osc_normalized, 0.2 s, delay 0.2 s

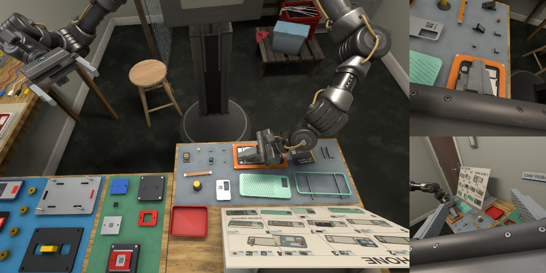R 497 -366 345, 65 76 -7, 76 -65 2, 110. L 569 65 28, -4 -81 -58, -100 5 1, 0. Camera 874 -42 675, -52 -3 -85, 5 100 -6

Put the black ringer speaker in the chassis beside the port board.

[0.000, 0.000, 0.000, 0.000, 0.000, 0.000, -1.00, 0.000, -0.066, 0.022, 0.014, 0.002, 0.223, 0.55]
